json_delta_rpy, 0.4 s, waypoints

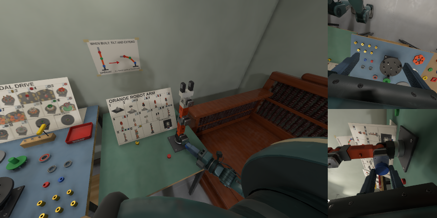R 375 -287 85, 94 34 -6, 0 -18 -98, 32. L 274 393 379, 0 0 -100, 0 100 0, 110. Base. Head -22 38. Camera 109 -32 622, 73 -29 -62, -37 -93 0

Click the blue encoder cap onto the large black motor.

{"right": {"position": {"x": 13.8, "y": 1.2, "z": 0.1}, "rotation": {"roll": 0.1, "pitch": 0.4, "yaw": -0.1}, "grip": 0.00}, "left": {"position": {"x": 0.1, "y": 0.3, "z": -0.6}}, "head": {"pan": 0.1, "tilt": 0.0}}
